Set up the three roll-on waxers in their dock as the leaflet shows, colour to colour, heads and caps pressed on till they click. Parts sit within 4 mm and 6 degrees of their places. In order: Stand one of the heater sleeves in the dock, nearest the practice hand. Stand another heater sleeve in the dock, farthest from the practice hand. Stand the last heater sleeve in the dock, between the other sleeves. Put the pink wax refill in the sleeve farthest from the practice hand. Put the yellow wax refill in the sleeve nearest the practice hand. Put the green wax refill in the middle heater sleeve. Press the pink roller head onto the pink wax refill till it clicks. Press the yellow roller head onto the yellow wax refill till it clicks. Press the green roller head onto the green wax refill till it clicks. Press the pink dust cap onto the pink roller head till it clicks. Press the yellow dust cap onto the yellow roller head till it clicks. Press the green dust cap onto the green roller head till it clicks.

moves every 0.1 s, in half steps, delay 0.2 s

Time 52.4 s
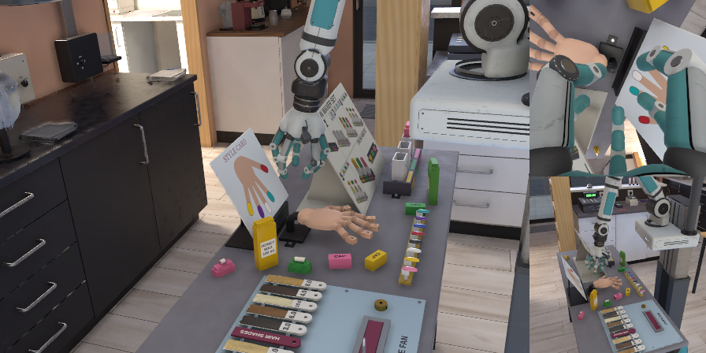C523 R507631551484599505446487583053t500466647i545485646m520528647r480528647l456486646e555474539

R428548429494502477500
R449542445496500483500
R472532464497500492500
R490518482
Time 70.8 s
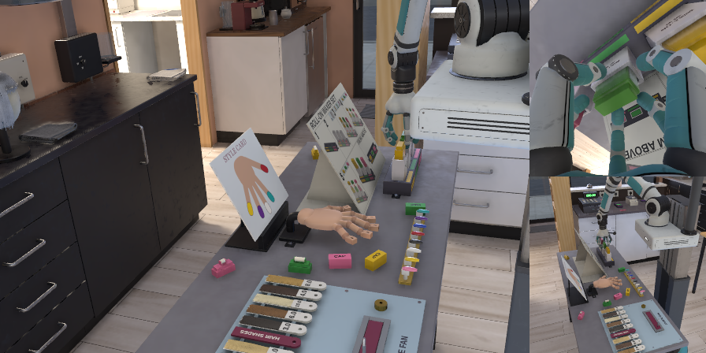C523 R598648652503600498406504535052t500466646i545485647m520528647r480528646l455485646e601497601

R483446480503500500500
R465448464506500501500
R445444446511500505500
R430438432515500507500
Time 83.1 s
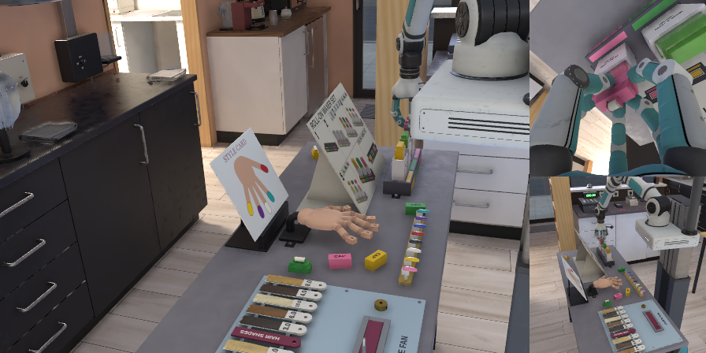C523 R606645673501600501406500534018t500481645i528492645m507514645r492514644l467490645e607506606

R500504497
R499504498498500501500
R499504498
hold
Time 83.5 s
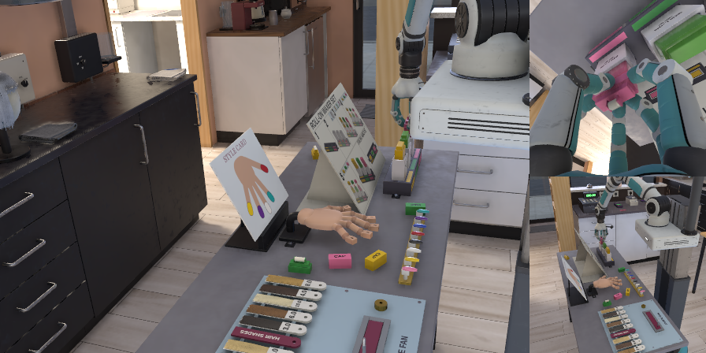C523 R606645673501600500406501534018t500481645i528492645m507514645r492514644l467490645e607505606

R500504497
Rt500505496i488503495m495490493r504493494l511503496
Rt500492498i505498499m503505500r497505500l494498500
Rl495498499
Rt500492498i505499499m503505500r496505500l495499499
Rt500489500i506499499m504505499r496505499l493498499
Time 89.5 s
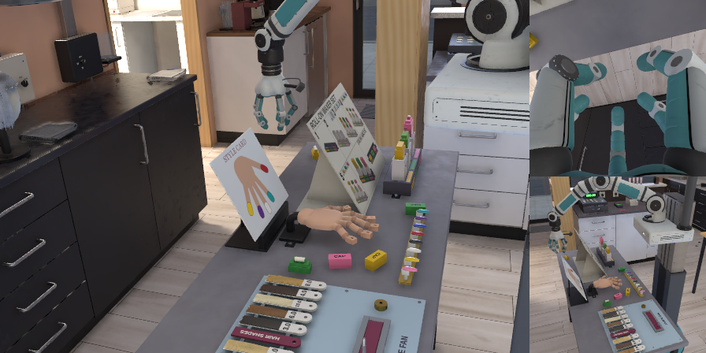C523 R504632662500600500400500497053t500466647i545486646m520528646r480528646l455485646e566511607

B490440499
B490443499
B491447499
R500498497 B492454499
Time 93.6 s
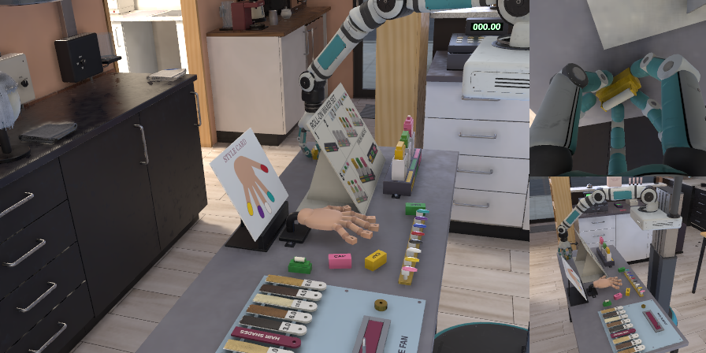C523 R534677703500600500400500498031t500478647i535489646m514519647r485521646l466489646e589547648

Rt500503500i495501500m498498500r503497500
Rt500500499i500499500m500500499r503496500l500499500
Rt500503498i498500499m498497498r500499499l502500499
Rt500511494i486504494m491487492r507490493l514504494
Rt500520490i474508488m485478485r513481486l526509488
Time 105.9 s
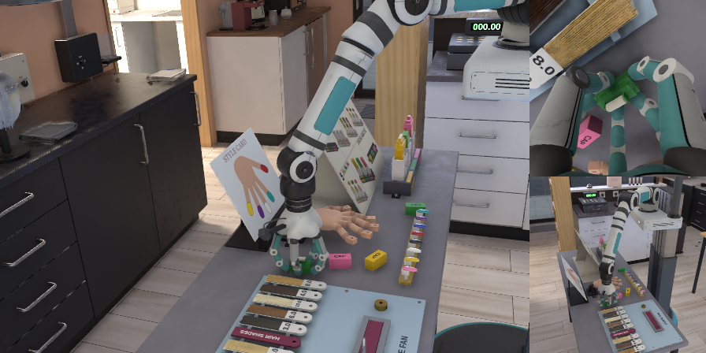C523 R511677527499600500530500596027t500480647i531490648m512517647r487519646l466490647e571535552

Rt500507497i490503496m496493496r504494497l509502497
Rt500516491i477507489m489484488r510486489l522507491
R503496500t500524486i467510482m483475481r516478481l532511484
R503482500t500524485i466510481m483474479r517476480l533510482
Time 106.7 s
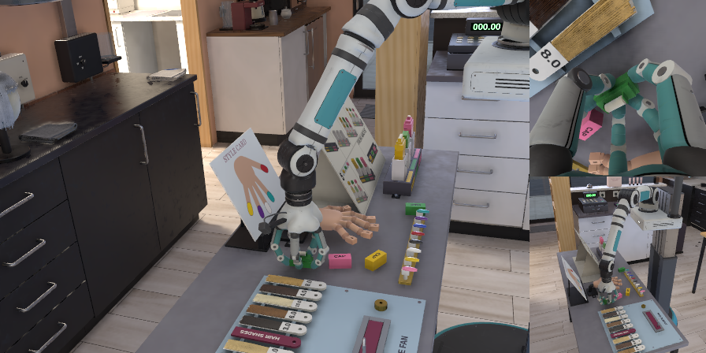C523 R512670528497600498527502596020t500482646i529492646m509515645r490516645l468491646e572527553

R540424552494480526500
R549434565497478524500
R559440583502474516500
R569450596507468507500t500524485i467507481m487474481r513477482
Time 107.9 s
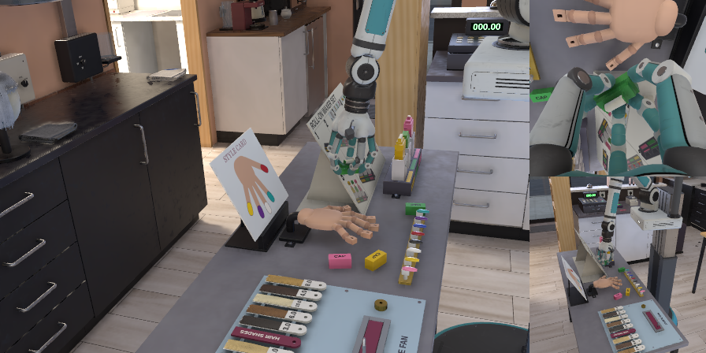C523 R549638583486599499457495590020t500482647i529492646m509515645r490515645l468491646e592480585

R574474607511458495500i466507481m489474482r511477483l533508481
R574476607508460494500
R572476608508462494500
R572478608508464494500
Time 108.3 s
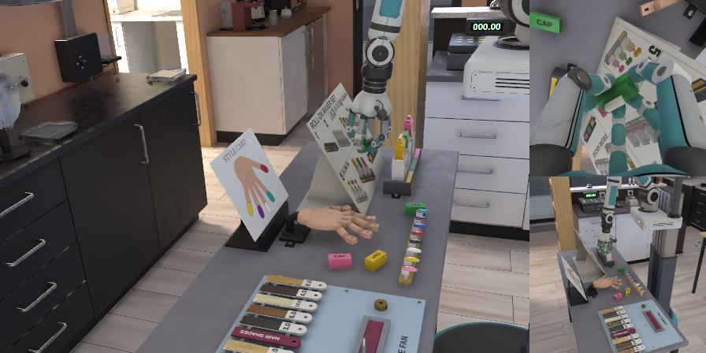C523 R565632606489599502431490572020t500482647i529491646m509515645r490515645l468491646e601473598

R574482610508464494500i466507480r510476483
R575488608507466493500
R573492605503470490500
R571502599499476488500m490474483r509477484
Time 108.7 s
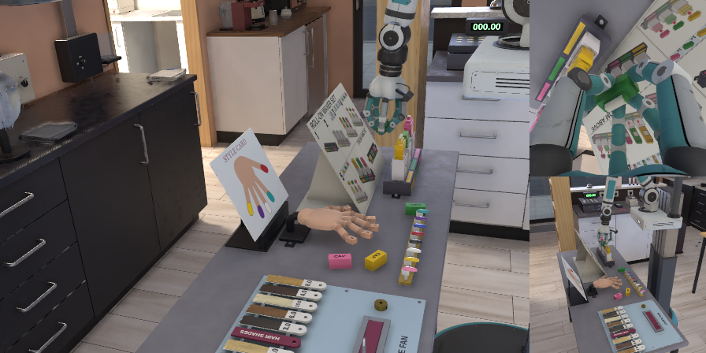C523 R580629628491600505414490551020t500482647i529491646m509515645r490515645l468491646e612469610

R568518594496478488500
R561532582495482489500
R544540557496490491500
R527536530
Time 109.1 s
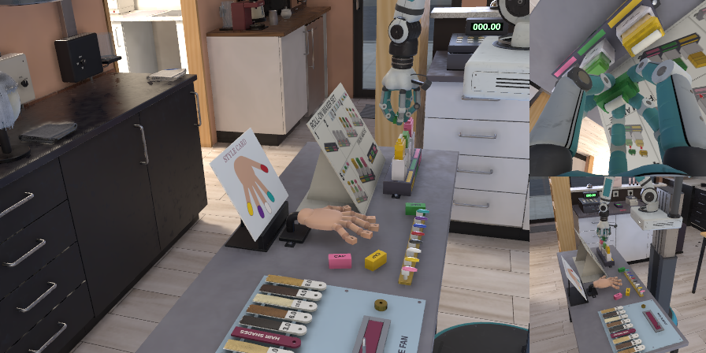C523 R595632648498600501407498536020t500482647i529491646m510515645r490515645l468491646e617472624

R513520511
hold
R502500499t500524484m491474483r508477484l534507481
hold
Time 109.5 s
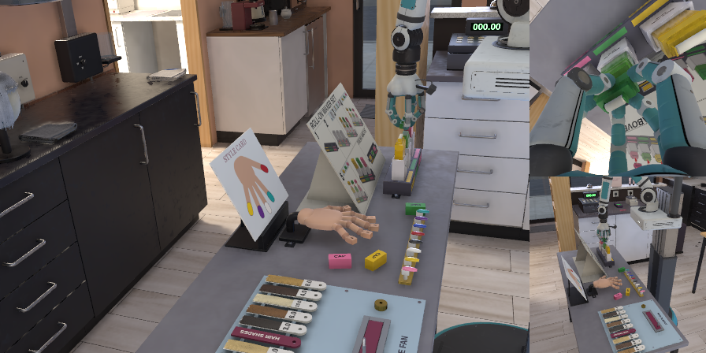C523 R598637652500600500406500535020t500482647i529491646m510515645r490515645l468491646e616476630

R500502500
R500508497500502500500
R501516494r507477485
R502520496
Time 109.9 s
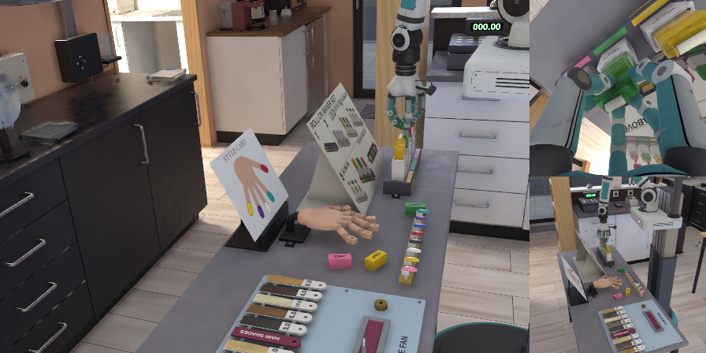C523 R598638651501600500406500535020t500481647i529491646m510515645r490515645l468490646e615477631

R503522498m492475484
R503522498
R502522499
R502522499
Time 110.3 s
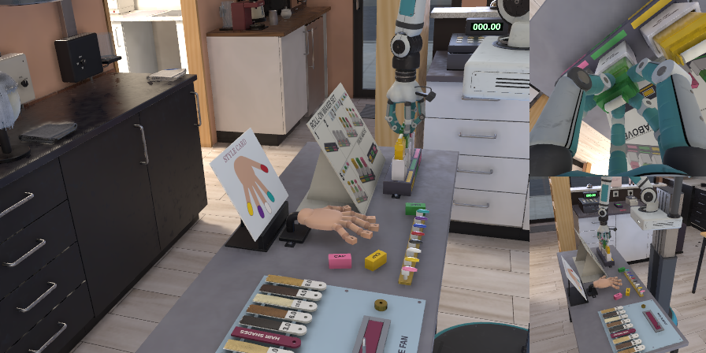C523 R598643651501600500406501535020t500481646i529491646m510515645r490515645l468490646e612481634

R502526499
R503534500t500524486i467510481m483475480r516478482l532510483
R503532500
R502532499
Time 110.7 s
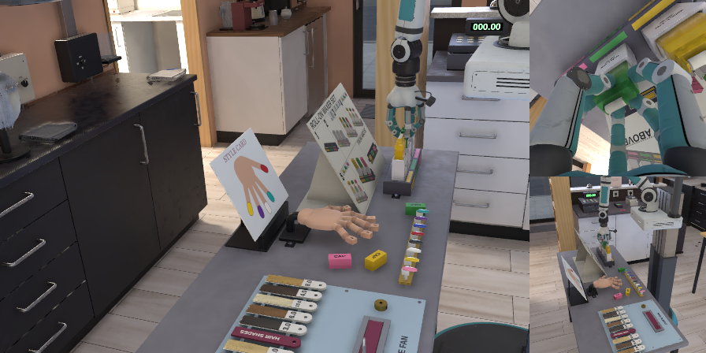C523 R598645651501600500406501535020t500482646i529492646m509515645r490515644l468491646e611483635

R500528500
R500514500
R500504500
R500504500
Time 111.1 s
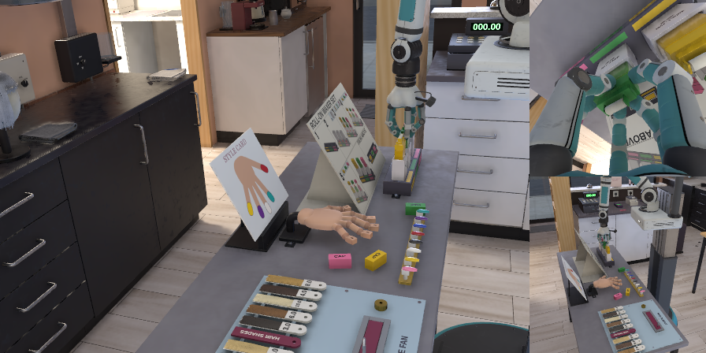C523 R598645651501600500406501535019t500483646i529493646m508516645r492516644l468492645e611483635

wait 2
Rt500516490i475506487m489480485r510482487l524506488
Rt500492498i505498499m503505500r497505500l494498499
Rl495498499
Rt500492498i505499499m503505500l495499499
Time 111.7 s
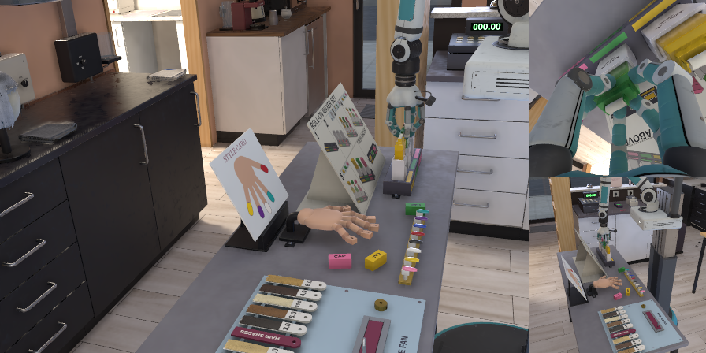C523 R598645651501600500406501535020t500482646i529493646m508516645r492516645l468492646e611483635

Rt500489499i507499499m504505499r496505499l492498499
R504498499t500495502i507497501m505505500r495505500l495498501
Rt500498503i505497502m506504502r495504502l498498502
Rm504502502r496502503l501499502
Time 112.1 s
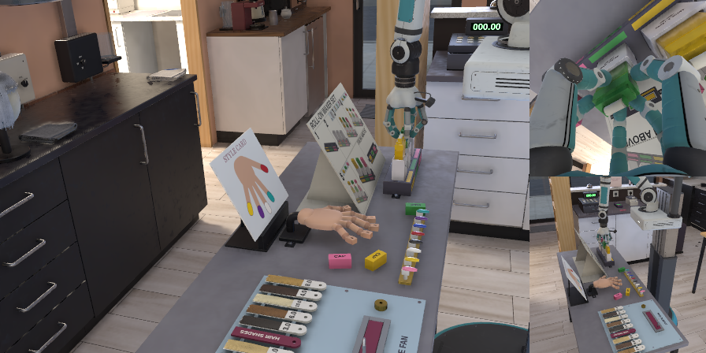C523 R598646651501600500406501535035t500471643i536491644m511521644r488521644l461489644e611483635

Rt500502501r498500502l502499501
Rm501499501
Ri499499500
Rr500499500
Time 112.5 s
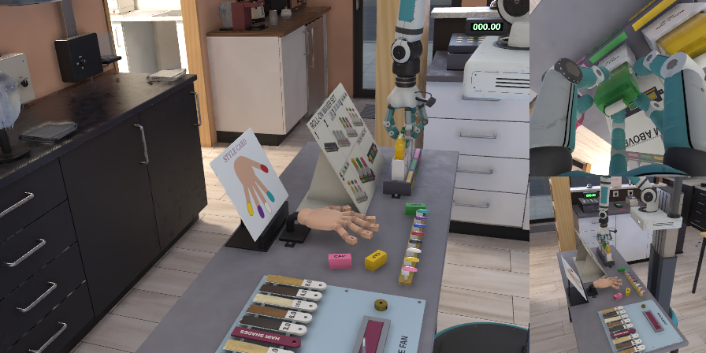C523 R598646651501600500406500535041t500472646i539488646m517524647r484524646l460487646e611483635

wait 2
R500482500499502498500
R502462499
R500448497
R498444494
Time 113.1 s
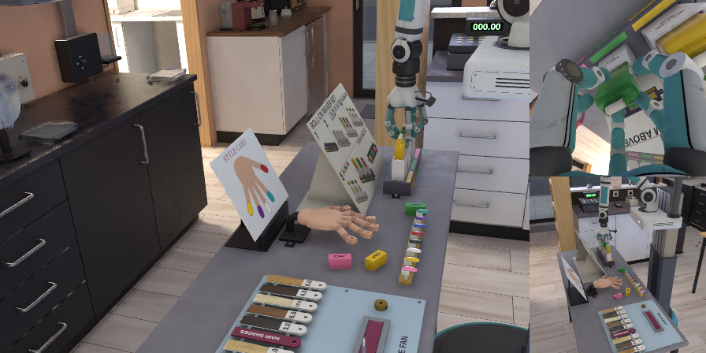C523 R598643651501600500407501536041t500472646i539487646m517523647r484523646l461487646e613480633

R486448473
R469456451501498502500
R454468422502498503500
R443482400502498506500
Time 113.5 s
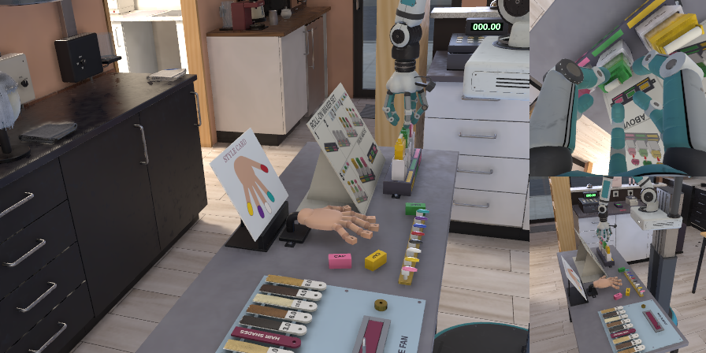C523 R595632647501600500407501536041t500472646i539487646m517523647r484523646l461487646e617472622

R440494388500486507500
R438504387501470509500
R440510388501456509500
R443514386502446506500
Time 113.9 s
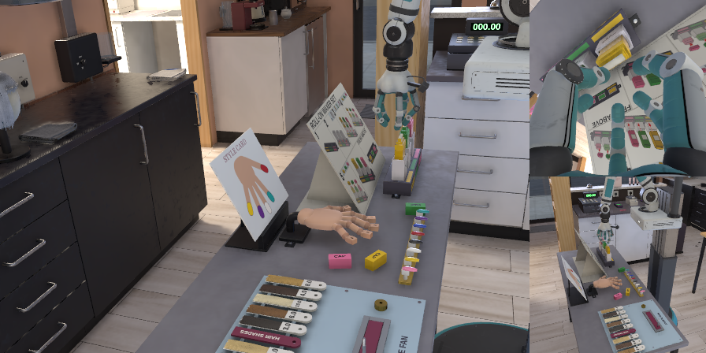C523 R583629626497600502404497529041t500472646i539487646m517523647r484523646l461487646e610469608

R443518386502438506500
R443520386501432504500
R444522388501430504500
R444524388502426503500
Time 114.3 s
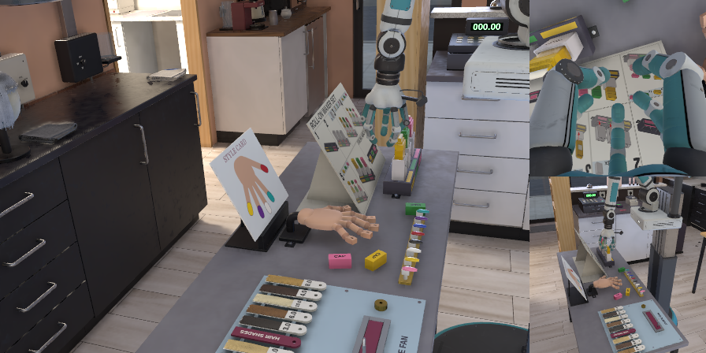C523 R569632601492600502401492487041t500472646i539487646m517523647r484523646l461487646e601472593

R446526386502424503500
R444526385503424500500
R447528385503426500500
R450530386503430498500
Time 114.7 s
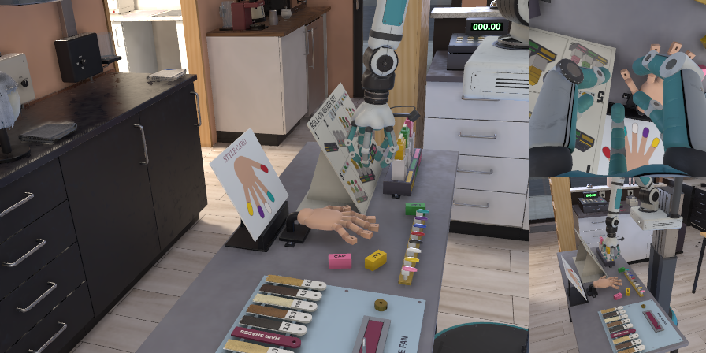C523 R557638576491600499423492437041t500472646i539487646m517523647r484523646l461487646e593479578

R451532387504434492500
R451536387505440487500
R455542389510446480500
R456548394518454477500
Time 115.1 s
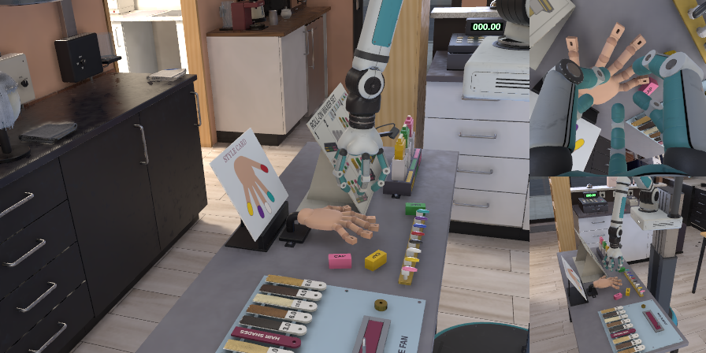C523 R545645551496600500464498407041t500472646i539487646m517523647r484523646l461487646e586490563

R456560408520468480500
R460566428520482486500
R469558453514494492500
R479542474506500498500
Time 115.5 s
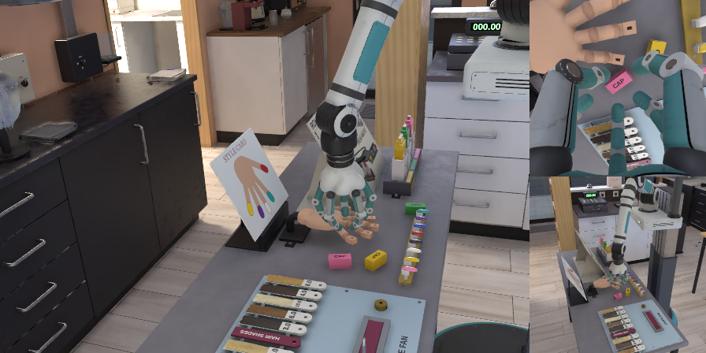C523 R536657530511598514494515401041t500472646i539487646m517523647r484523646l461487646e580514547

R490522490501500502500
hold
hold
hold
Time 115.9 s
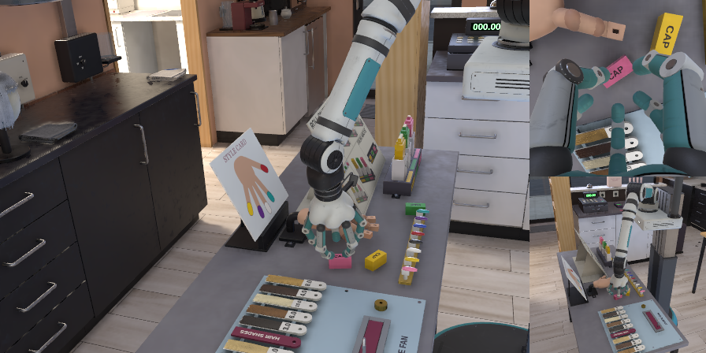C523 R532665525513597519496520402041t500472646i539487646m517523647r484523646l461487646e578523544

R506516508
R508532514
R509540516
R508540511
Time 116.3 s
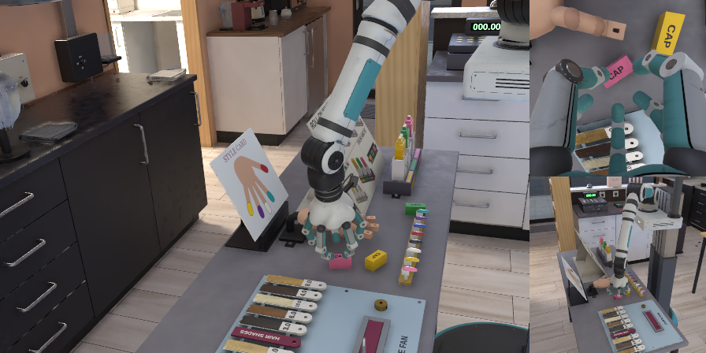C523 R533668526513597519496520402041t500472646i539487646m517523647r484523646l461487646e577525544

R507532507
R505518504
hold
R503500500
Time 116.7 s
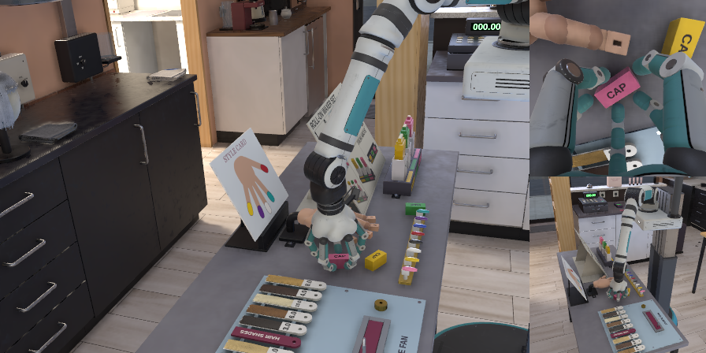C523 R533676528513597519496520402041t500472646i539487646m517523647r484523646l461487646e576530544

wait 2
Rt500501500i499501500m499498499r500499500l501500500
Rt500504500i496502500m497495499r502497500l504501500
Rm497495500
Rt500504500i496501500r502497500l504501500
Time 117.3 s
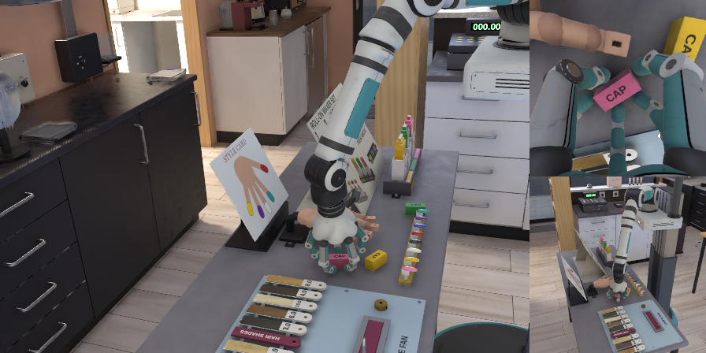C523 R533676528512597519496520402038t500473646i538488646m516522646r484522646l461488646e576530544

Rt500504500i496501500m497497500r502497500l504501500
Rt500504500i496501500m497496500r502497500l504501500
Rt500504500i496501500m497496500r503497500l504501500
Rt500505500i495501500m497496500r503496500l504501500
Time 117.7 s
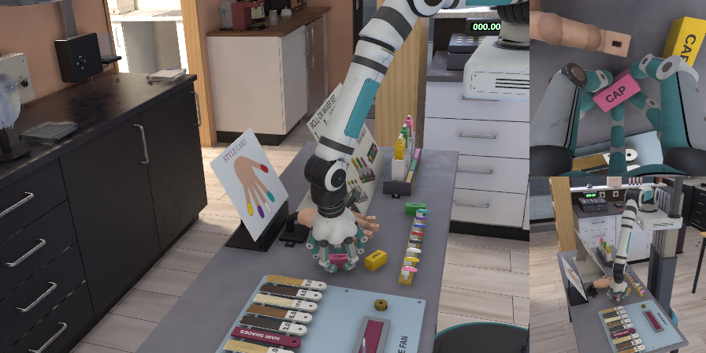C523 R533676528512597519496520402028t500478646i533489646m512517647r486519646l466489646e576530544

Rt500499500i501500500m500500499l499500500
Rt500504498i494502498m496494497r503496498l505502498
R502496503t500513493i482506492m489484489r510486490l518506492
R502484503498502501500t500522488i470509485m483476481r516478482l529509486
R503464500498504504500t500523486i468510482m482474478r516476480l532510483
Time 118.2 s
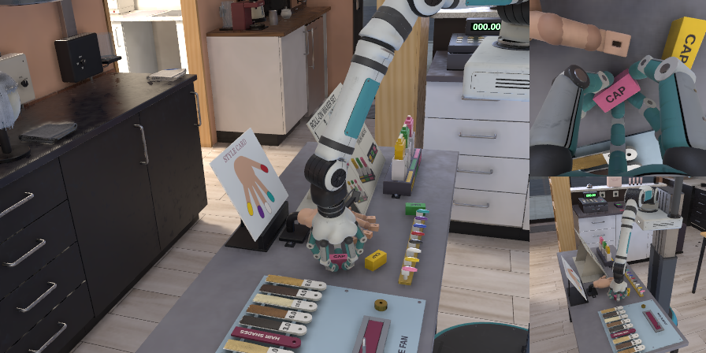C523 R534676528512597519496520402023t500479646i532490646m510515646r489516646l467490646e576530544

R506432501493512507500m484474479r513477482
R508408504488520514500i469508483m489475482r508478485
R515408521481526518500t500522486
R528422542478528521500m490474482r507477485
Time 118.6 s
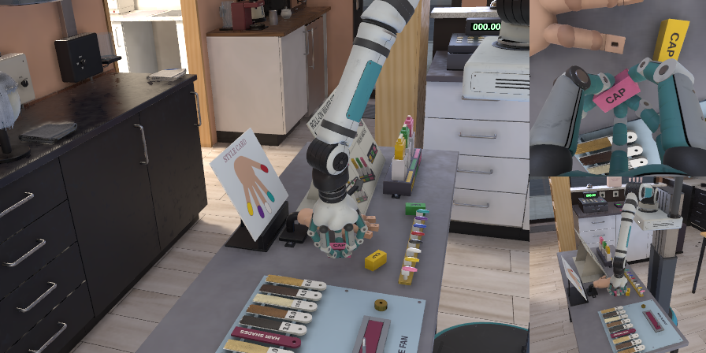C523 R534663528508599513486514402018t500481646i530491646m506514645r494515644l468490646e579515547

R540440572479532522500
R550454597482538523500
R556464612486546518500m492473482r506477485l532509482
R555468618493550510500i469507482r505477486
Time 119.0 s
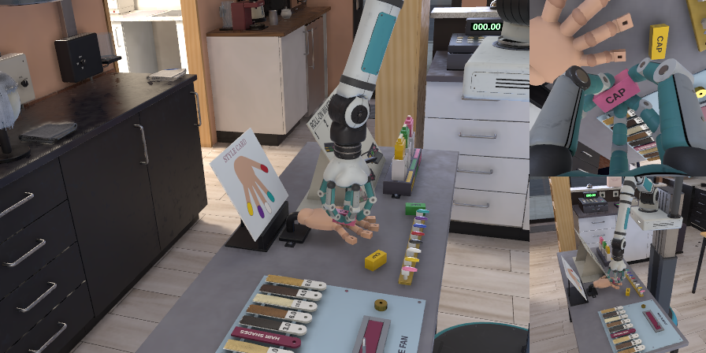C523 R541650542492600497462494408018t500481646i530491646m506514645r494515644l468490646e585494559

R553468619497552500500
R552468618498554494500
R552468618498556494500m493473483r504477487
R553468619498558494500
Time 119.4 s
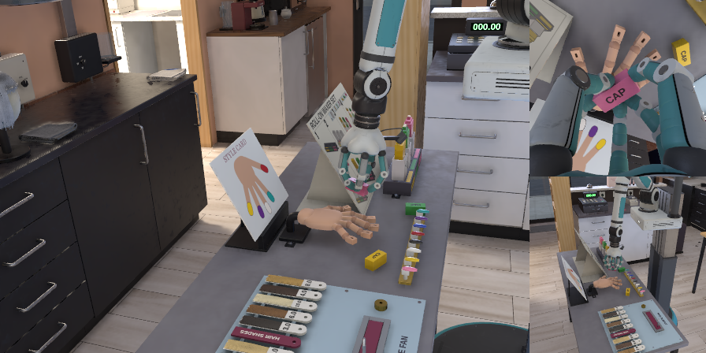C523 R552643567488599497429489430018t500480646i530491646m506514645r494514644l468490646e590483575

R553470619498558494500m494473483r502476487l532510482
R553470619499558496500
R556472620500556497500i468508482m495473483
R556472620500554500500
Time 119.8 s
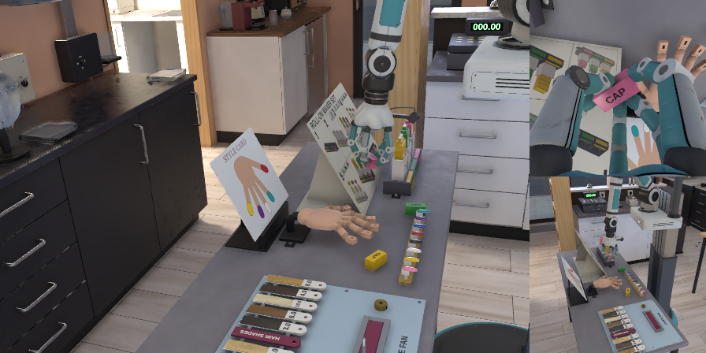C523 R563636593490600500406491467018t500480646i530491646m506514645r493514644l468490646e597475591

R556474620501552502500t500523485m496473483r501476487l533510481
R557474621501550502500
R559476620502546499500i468508481m497473484r500476488
R562478621500542497500
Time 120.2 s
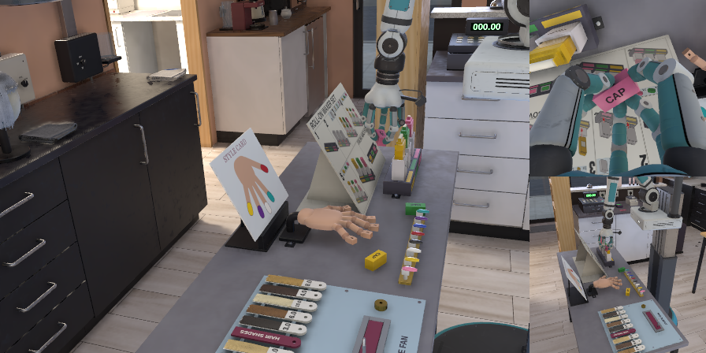C523 R577630622490599504401490510018t500480646i530491646m507514645r493514644l468490646e607470605

R565482621497536492500m498473484r499476488l533511481
R565486621493528487500
R562490621486516480500m499473484r498476488
R562494621479506474500
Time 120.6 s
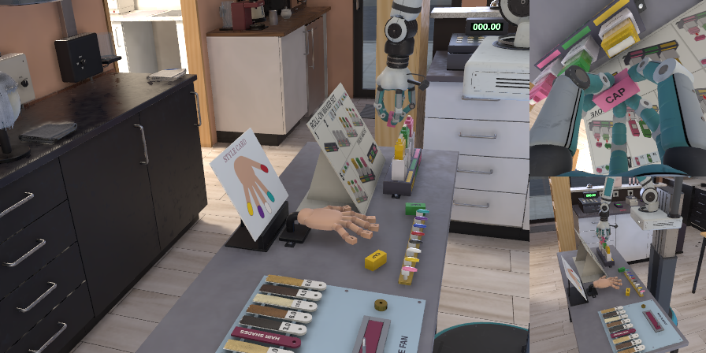C523 R589627644496600503406495533018t500480646i530491646m507514645r493514644l468490646e618469618

R561498616477500475500m500473485r497476488l533511480
R559504606479498481500
R547512579486498488500r496476489
R531520549493498493500
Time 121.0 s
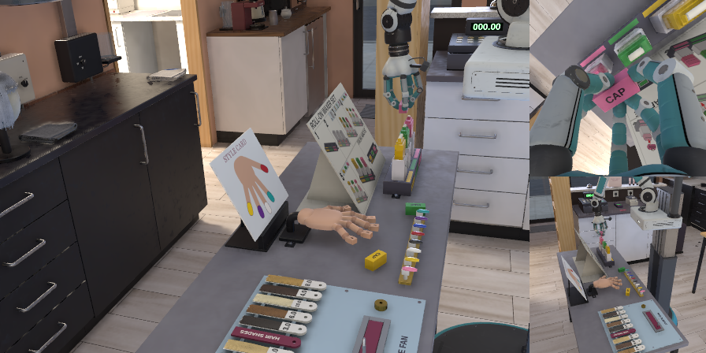C523 R602627668511598486407515534018t500480646i530491646m507514645r493514644l468490646e622476634

R514514522i467508480m501473485
R505504507
hold
hold
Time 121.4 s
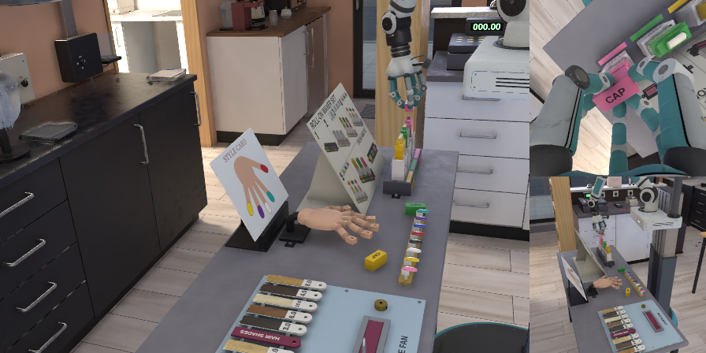C523 R606630674514598483408519533018t500480646i530490646m507513645r493514644l468490646e623480640

hold
hold
R499498498
Rt500524485i468508481m501473486r496477489l534510480
hold
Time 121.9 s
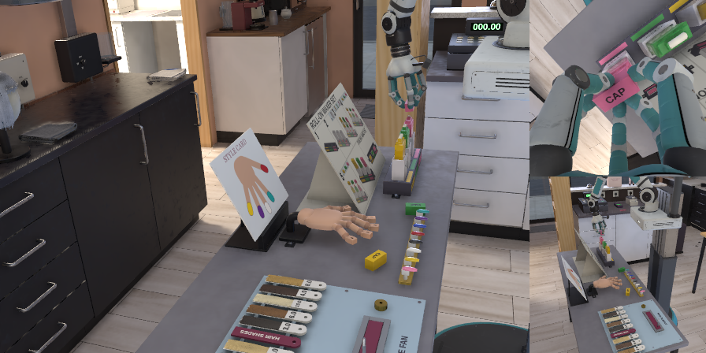C523 R606629674514598483408519533018t500480646i530490646m507513645r493514644l468490646e622480640

hold
R502504496502502506500
R504508495507502513500
R505508494508502514500
R505510494507502513500
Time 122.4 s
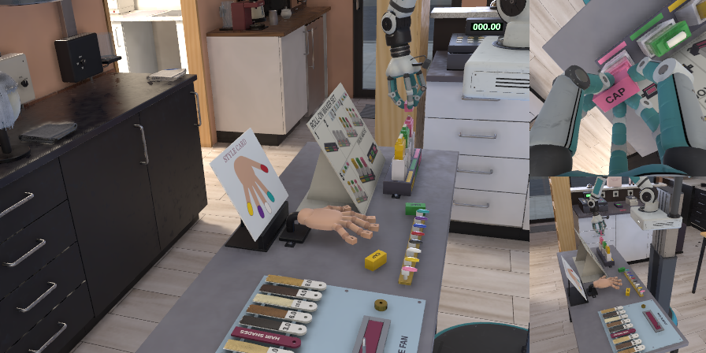C523 R606630674511598484407516534018t500480646i530490646m507514645r493514644l468490646e624480640

R504514495504500509500
R503516498i467507480m501474486l534509480
R502520499
R500522500
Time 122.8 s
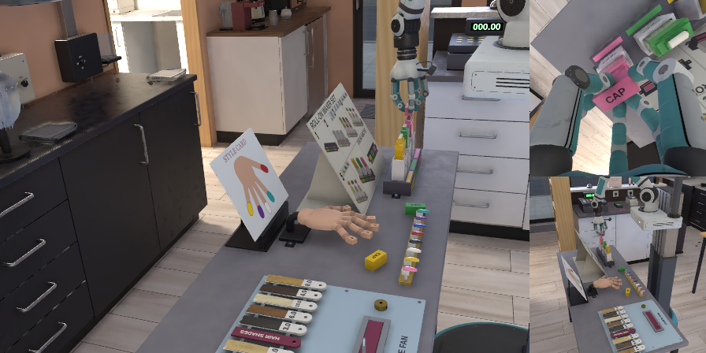C523 R606633673503599488407507535018t500480646i530490646m507514645r493514644l468490646e625480641

R502522499i468507481r495478490
R502522499
R502522499
R503522498
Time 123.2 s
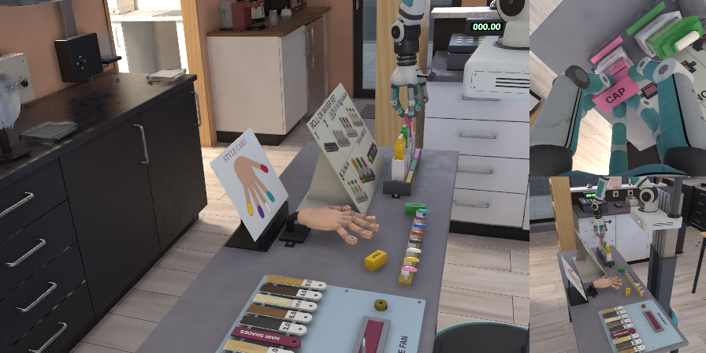C523 R606638673504599488407508535018t500480646i530490646m507514645r493514644l468490646e623484644

R503528498t500523486i470510483m485476479r513478482l530510483
R503534498
hold
hold
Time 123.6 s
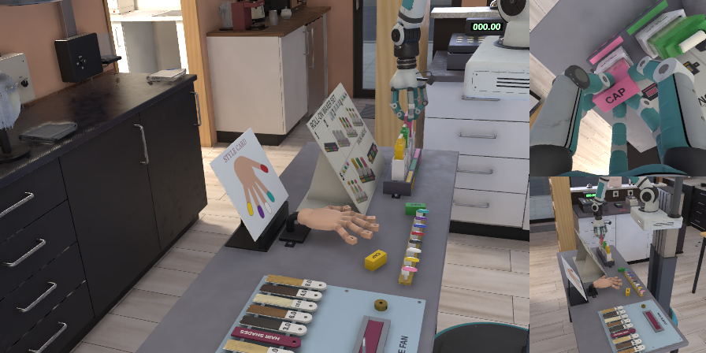C523 R606640673503599489407507535017t500480646i530490645m507513645r494514643l469490645e623484645

R500518497
R502504496
R503504498
R502504499
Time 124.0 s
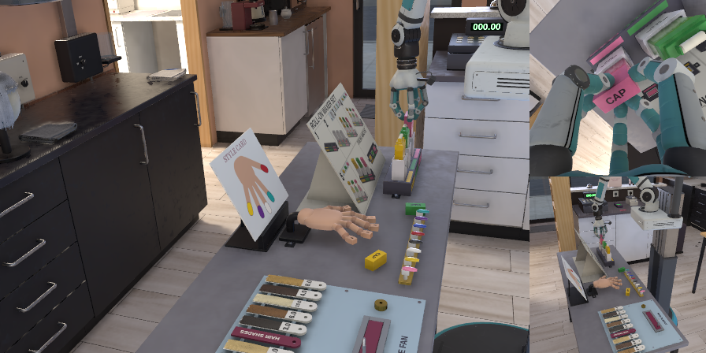C523 R606639673504599488407507535017t500480645i530491645m506514645r495514643l469490645e623484644

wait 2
Rt500505496i489503495m495491493r502494495l511503495
Rt500491499i505498499m503505500r497505500l494498499
Rt500492498
Rt500492498i505499499m503505500r497505500l495499499
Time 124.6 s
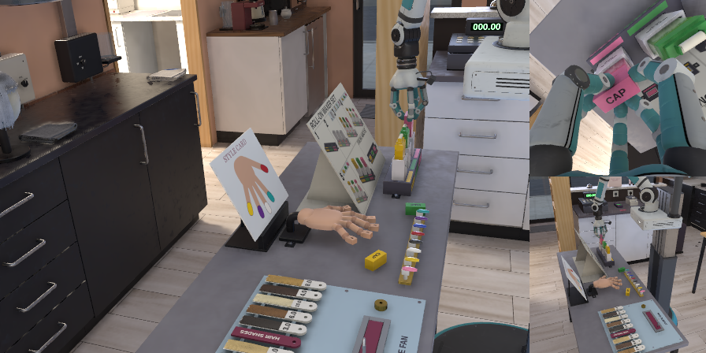C523 R606639673504599488407507535018t500480645i531491645m507514644r494515643l468490645e623484644

Rt500496500i507498499m503505499r497505499l492498500
Rt500499502i506498501m505504500r495504500l496499501
Ri504498502m507505502r493505503l498499502
Rt500501502i501499502m506503503r494503504l501500502
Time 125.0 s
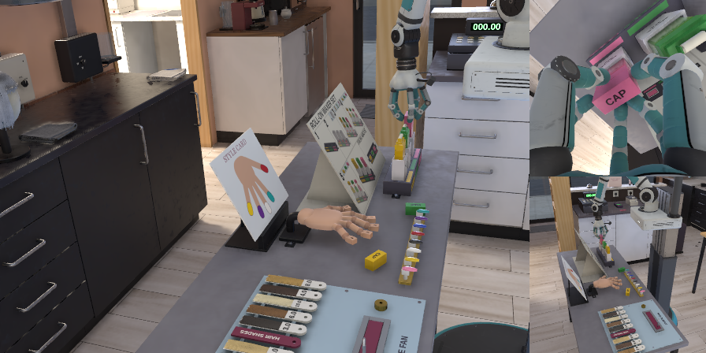C523 R606640673504599488407507535033t500471644i537489644m510520644r491520642l461488644e623484645

hold
Rt500500501i499500501r498500501
hold
Rr499499500
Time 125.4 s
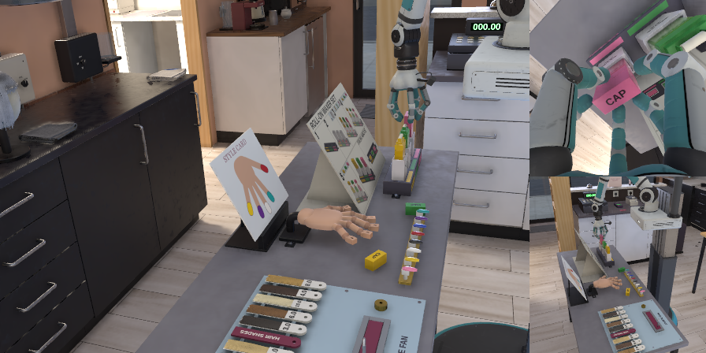C523 R606640673503599488407507535041t500472647i540488647m517523646r484523646l461488646e623484645

R503496498
R503482498
R500466497
R498462494
R495464486
R483472463502500499500
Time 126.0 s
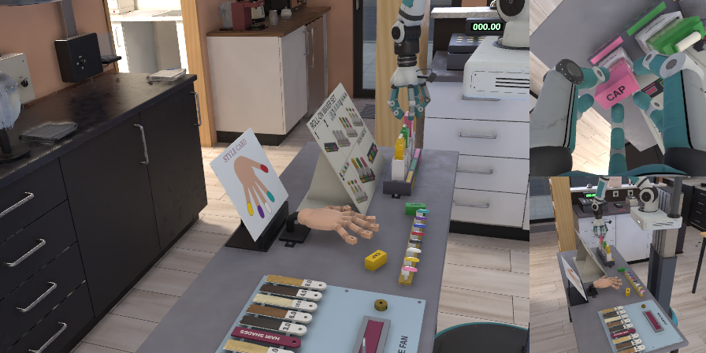C523 R606635673503599488407507535041t500472647i539488647m517523646r483523646l461488646e624480641

R469478439504502499500
R457482413510502500500
R451484395512504503500
R450488386512506506500
